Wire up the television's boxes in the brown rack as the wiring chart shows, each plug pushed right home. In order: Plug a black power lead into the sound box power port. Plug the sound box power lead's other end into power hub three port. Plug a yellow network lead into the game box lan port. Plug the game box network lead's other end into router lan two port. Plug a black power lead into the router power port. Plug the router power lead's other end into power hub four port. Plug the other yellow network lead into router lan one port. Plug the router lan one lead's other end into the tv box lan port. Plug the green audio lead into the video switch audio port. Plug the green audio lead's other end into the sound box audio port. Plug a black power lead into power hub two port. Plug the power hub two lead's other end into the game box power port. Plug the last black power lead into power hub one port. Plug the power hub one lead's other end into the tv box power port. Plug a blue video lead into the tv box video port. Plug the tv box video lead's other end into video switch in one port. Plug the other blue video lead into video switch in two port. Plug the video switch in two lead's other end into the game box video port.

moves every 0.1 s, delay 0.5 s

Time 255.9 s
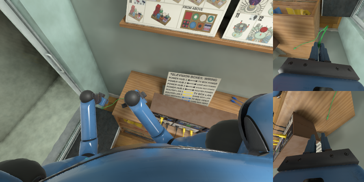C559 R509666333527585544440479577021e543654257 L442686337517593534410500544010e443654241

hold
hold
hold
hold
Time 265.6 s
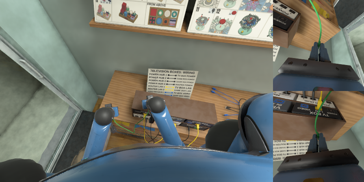C559 R516666324492588547401500483010e560653236 L460666311492589546401500483010e441653220

B480455463
B481457464
B482460467
B484463470
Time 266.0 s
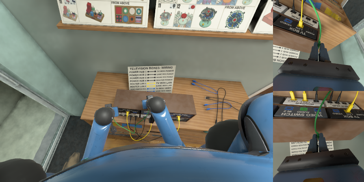C559 R516666324492588547401500483010e559653236 L460665311492589546401500483010e441653220

B486467473
B488471476
B490476480
B492481484
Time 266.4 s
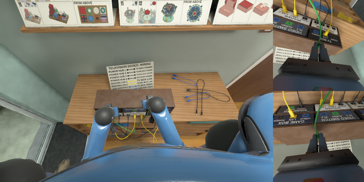C559 R516666325492588547401500483010e559653237 L460665311492588546401500483010e440653220

B494486488
B497492493
hold
hold
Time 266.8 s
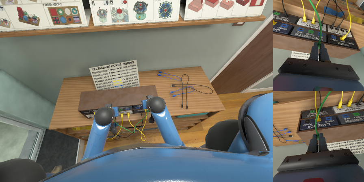C559 R515666325492588547401500483010e557653237 L459665311492588546401500483010e439653220

hold
hold
hold
hold
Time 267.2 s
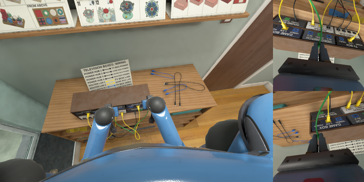C559 R515666325492588547401500483010e556653238 L459665311492588546401500483010e437654220

hold
hold
hold
R504508495497499502500
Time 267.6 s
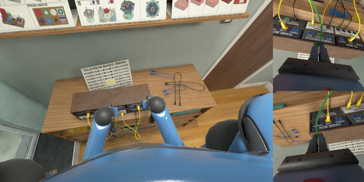C559 R516666325492588547401500483010e557653238 L460666311493588546401500483010e439653220

R510517490495497505500
R513524484493497509500
R513528478492497513500 L501500499
R509531475493498518500 L500503499
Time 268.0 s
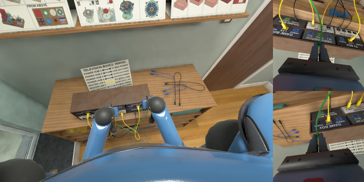C559 R516666325492588547401500483010e556653238 L460665311492588546401500483010e438653220

R502533476494501522500 L499508498499500500500
R493538484495503523500 L498518495
R487544494497503521500 L497528493498501500500
R485548503498502516500 L497533494497501499500
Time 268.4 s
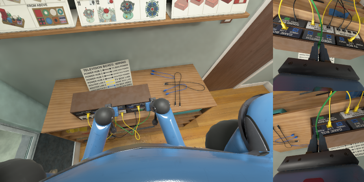C559 R520674319481590538403488480010e557651226 L460665311492588546401500483010e438653220

R485546511498501511500 L497535497
R485537518498501506500 L497533504498500500500
R484527522499501503500 L497528511
R486517521 L497520514
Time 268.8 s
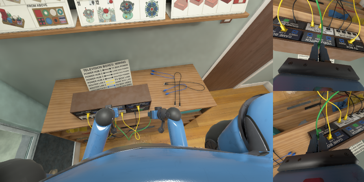C559 R519690311453583531412456484010e550647213 L459671310492589545401500484010e436653215

R489508517 L497513513
R493502509 L498507507
R497500502
hold
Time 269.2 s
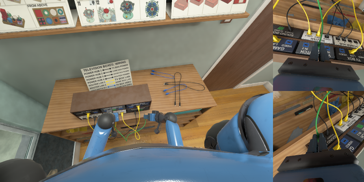C559 R513708317442576531419443487010e551650222 L458686310493591541401500484010e436652213

hold
hold
hold
R501500501
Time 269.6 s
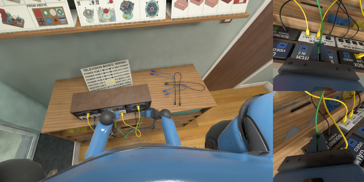C559 R508712322442576531419443487010e552651226 L457692314493591541401500484010e438653214

hold
hold
hold
L501500501
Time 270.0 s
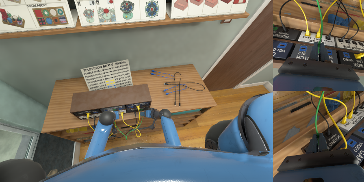C559 R508712322442575531419443487010e552651227 L457691314493591542401500484010e437653214

hold
hold
R501500501500499500500
R502500502
R501500503
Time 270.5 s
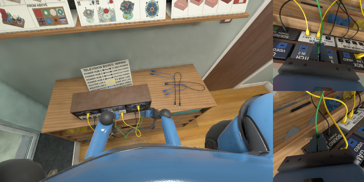C559 R509712323442576531419443487010e552651227 L457691314493591542401500484010e437653215

R499500504
R499500505
R499499505
R499499505
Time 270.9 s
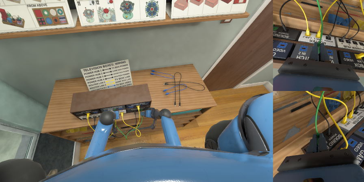C559 R509712323442576530419443487010e551652227 L457691314493591542401500484010e437653215

R499499506
R499499507
R499499507
R499500508
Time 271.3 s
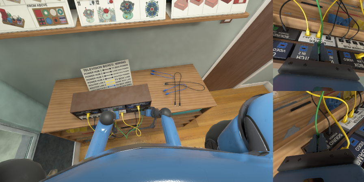C559 R509712325442576530419443486010e551652229 L457691314493591542401500484010e437653215

R499500508
R499499508 L499500501
hold
hold
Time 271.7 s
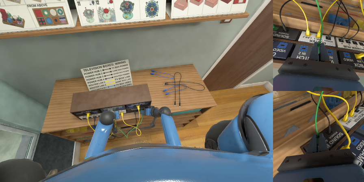C559 R509712326442576529419443487010e551652231 L457691314493591542401500484010e437653215

hold
hold
hold
L501500503
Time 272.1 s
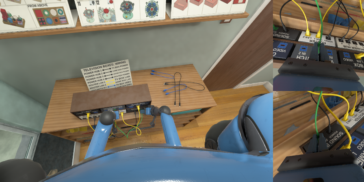C559 R508712327442576529419443487010e551653233 L457691314493591542401500484010e437653215

L501500505
L501500505500500499500
L500500505
L499500505
L499500506
L500500507
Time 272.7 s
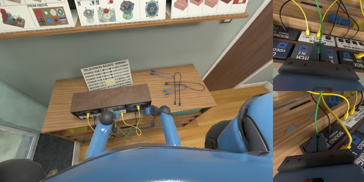C559 R508712327442576529419443487010e551653233 L457691315493591542401500484010e438653216

L500500507
L499500507
L499500507501500500500
L499500508
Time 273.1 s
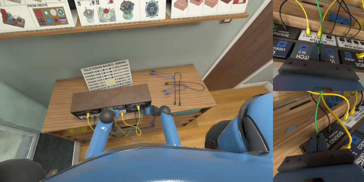C559 R508712328442576529419443487010e551653233 L457691317494591541401501484010e439653218

L499500509
hold
hold
R500499502501501501514 L500499503501500500515
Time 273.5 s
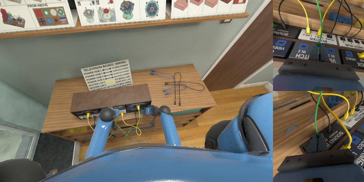C559 R508712328442576529419443487010e551653233 L457691318494591541401501484010e439653219

R500499500501501501512 L500499501501500500512
R500499499 L500499500
R500500498500500500500 L500500499
L500500498
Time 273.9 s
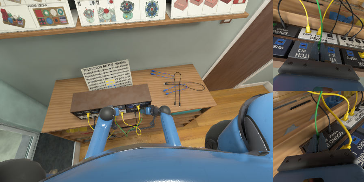C559 R508712328442576529419443487010e551653233 L457691319494591541401500484010e439654220

R501498498 L500498497
R506492495 L501490494
R513484492501499499500 L502481491500499501500
R520474491502496497500 L502472491501496501500
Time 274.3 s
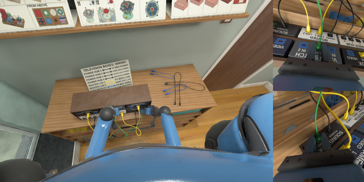C559 R508712327441575530419442487024e551652231 L457691319494591541401501484024e439653218

R525465491504493493500 L503467494501491501500
R528458493508488488500 L504465502502485501500
R529455497510484484500 L504466509503480501500
R524458505511481483500 L504473509503482501500
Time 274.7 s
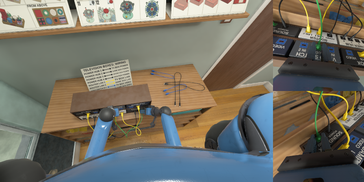C559 R510709325442575530419443487022e550652228 L457688317493591542401500484022e439653218

R516462512512479484500 L504481507502487501500
R509466516512477487500 L502489504501492500500
R503470517512477489500 L501495501501496500500
R500475516510480490500 L500498500
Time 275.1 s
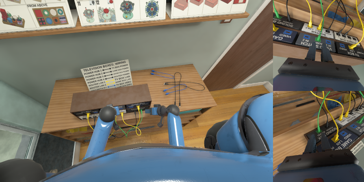C559 R522693322448580530415456470022e547651226 L458674316485589542406500467022e440654226

R498479514509483492500
R498484512507486495500
R498489508505490496500
R499494504
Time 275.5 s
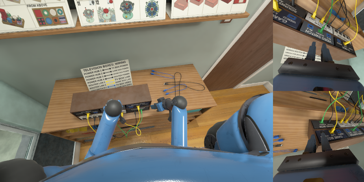C559 R528677327456585529423482438022e548653235 L459667318477588542413500451022e443654231

R500498501501498499500
R500499500500499500500
hold
hold
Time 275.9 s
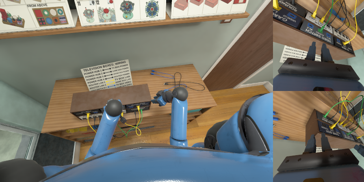C559 R527669333458586530440499420022e549654244 L460666318476588542413500450022e443654231

B500499500
B501495500
B502488499
B503479499
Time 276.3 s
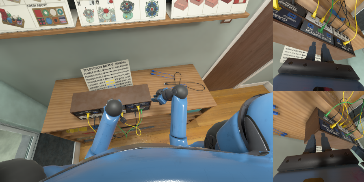C559 R527668333459586530442501418022e549654245 L460666318476588542413500451022e443654231

B505470500
L504499501 B506462500
B507456499
B508450499
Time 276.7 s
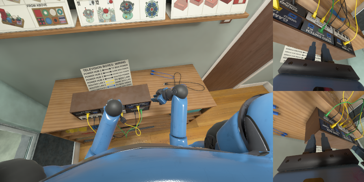C559 R528668334459586530442501418022e550654246 L460666318477588542413501451022e444654232

B510445499
B510442499
B510440499
B510438499
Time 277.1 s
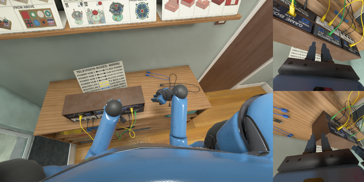C559 R527668333459586530442501418022e549654245 L460666318477588542413500451022e443654231

B511438499
B510440499
B510442499
B509446499
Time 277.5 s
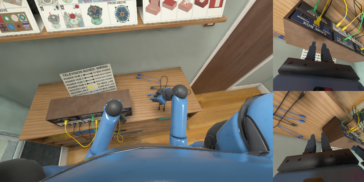C559 R527668333459586530442501418022e549654245 L460666318477588542413500451022e443654231

B508451499
B507457499
B506463500
B505472500
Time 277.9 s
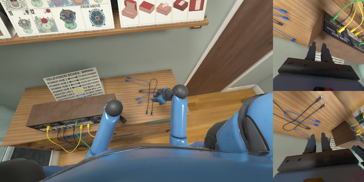C559 R527668333459586530442500418022e548654245 L459666318476588542413500451022e442654231

B503480500
B502489500
hold
hold
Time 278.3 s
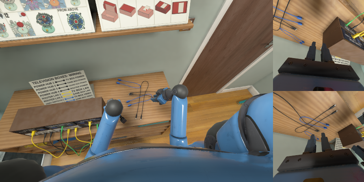C559 R527668333459586530442500418022e548654245 L459666318476588542413500451022e442654231

hold
hold
hold
R499507508500497500500
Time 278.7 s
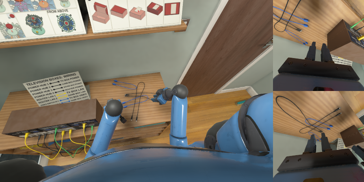C559 R527668333458586530442500418022e548654245 L459666318476588542413500451022e442654231

R495515516499493499500
R491521524499490498500
R488527530499487497500
R484532535499484497500
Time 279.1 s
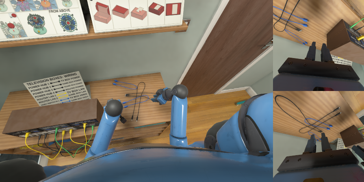C559 R527668333459586530442501418022e549654245 L460666318477588542413500451022e443654232

R481534537499482497500
R479535536500481497500
R476534534500480497500
R472532530500481498500
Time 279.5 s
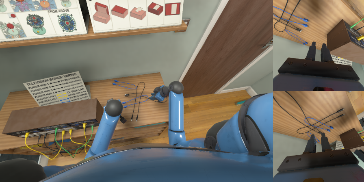C559 R523677343457588522455501411022e549654256 L460666318476588542413500451022e443654232

R470530524500484499500
R471528516500488499500
R474524511500491499500
R478519506500495500500
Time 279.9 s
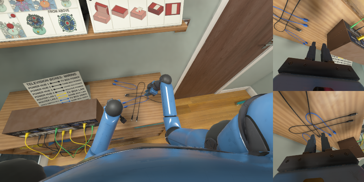C559 R514693359457590508482500402022e546651275 L460666318476588542413500451022e443654231

R484514502501498500500
R491508500501499500500
hold
hold
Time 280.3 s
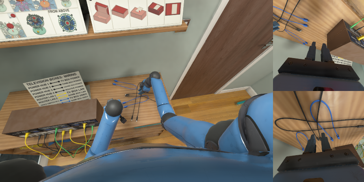C559 R502705367457590498502499400022e542645289 L460666318476588542413500451022e443654231

hold
hold
hold
R499499500
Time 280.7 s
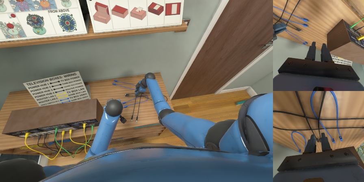C559 R497709368457590498505500400022e540644292 L460666318476588542413500451022e443654231

hold
R499499500
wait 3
R503499504500505499500
R507498510500511499500
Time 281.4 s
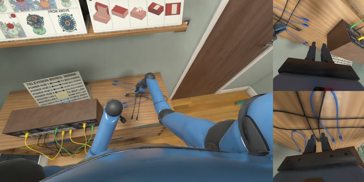C559 R497709368457590498505500400022e539644292 L460666318476588542413500451022e443654231

R511497516500516499500
R514496520499520499500 L499500500
R516495523500524499500 L496500500
R517495525500527498500 L491500500499501500500
R518495525500528499500 L482501500
R517495526500528499500 L474501500499501500500
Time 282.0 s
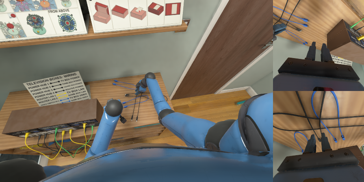C559 R499709371458591503494500400022e540644292 L460666318476588542413500451022e443654231

R516497525500528499500 L466501498498502500500
R514498525500528500500 L459501496498503499500
R513499524501526500500 L454500493499503499500
R511499522501524500500 L452499489500503500500
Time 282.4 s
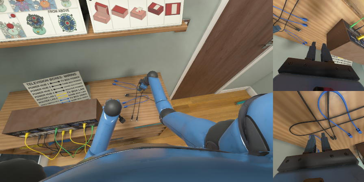C559 R506707381464592517457500410022e541643293 L457666318477588541413500451022e442654230

R508500518501521500500 L457498487501502501500
R506499515502517500500 L464497488502502501500
R505499511502513500500 L472498489
R503498508501509501500 L480498491501500501500
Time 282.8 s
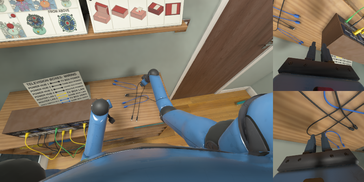C559 R513705392474592530424500435022e541641297 L441667317480589540411500454022e442654224

R502499504501505501500 L490498495
R501500501 L497499499500500501500
hold
L500500500
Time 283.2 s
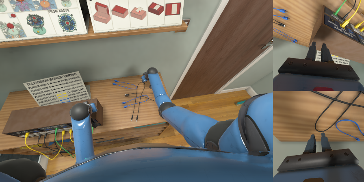C559 R516705400484591538408500460022e540639300 L423666312481589542409501458022e445653218

hold
hold
L499500499
hold
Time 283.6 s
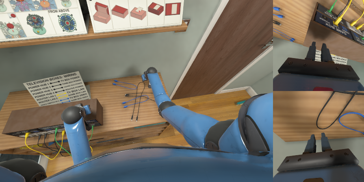C559 R517705402486590540406500466022e540638301 L419666310480588542409500458022e446653218

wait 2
R501506500499505500500
R501513500499510500500
R501515500500511500500
R501515500500510499500
